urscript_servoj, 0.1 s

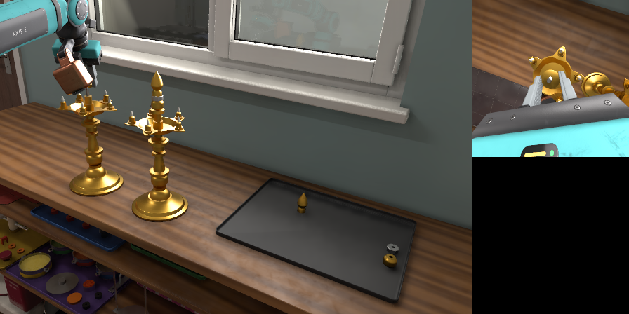R joints 7 -18 99 7 76 163, 542 -34 326, 40 6 -91, 17 -98 1, 33. Base. Camera -474 -572 622, 90 9 -42, 13 -99 6
servoj([0.1243, -0.3139, 1.7243, 0.1180, 1.3274, 2.8368])
rq_move(179)
set_base([0.000, 0.000, 0.0000])

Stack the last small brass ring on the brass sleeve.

servoj([0.1235, -0.3219, 1.7760, 0.1176, 1.2876, 2.8324])
rq_move(255)
set_base([0.000, 0.000, 0.0001])
